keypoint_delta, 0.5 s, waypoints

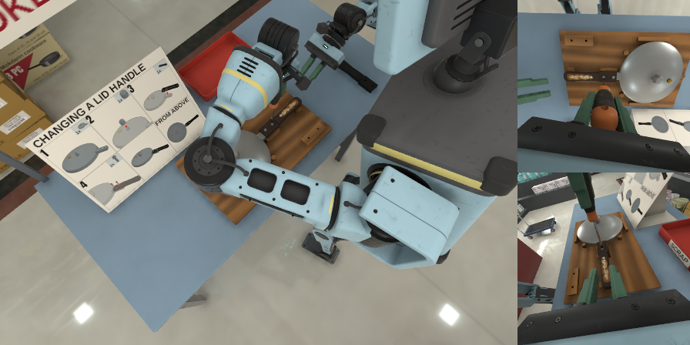R 135 825 615, -59 53 -60, -72 -1 70, 20. L 38 756 510, -1 100 0, -83 0 -55, 33. Base. Camera 952, 0 94 35, 100 0 0

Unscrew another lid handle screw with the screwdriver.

R500500500 L501506500526500518473500481 B500500500
